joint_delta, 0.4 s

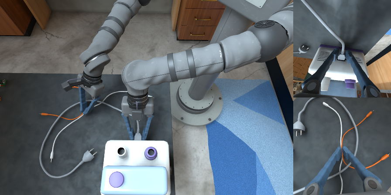R joints 73 10 -72 37 -142 67 5, 828 -151 17, 50 5 -86, 10 -100 0, 2. L joints 93 -3 -120 42 -119 86 -111, 749 88 63, 33 33 -88, -70 71 0, 24. Camera 846 228 719, -31 -31 -90, -72 69 1

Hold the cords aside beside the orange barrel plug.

R500500500500500500500498 L507508494527489498523476
